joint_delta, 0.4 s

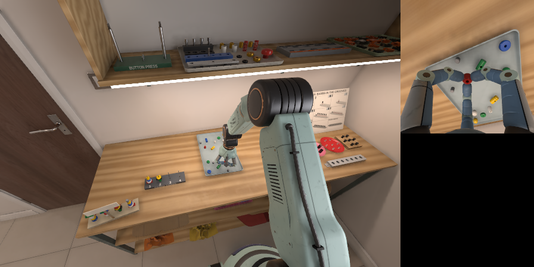R joints 2 43 103 0 29 -40, 496 -22 57, 0 0 -100, 79 61 0, 15, tips 0 -15 132, 14 7 132, -13 7 132. Torso joints 320. Base. Camera 48 197 774, 70 -11 -71, -16 -99 0

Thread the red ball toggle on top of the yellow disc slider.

R387480505487518554485t500504497i494497496m506497497 B500500500
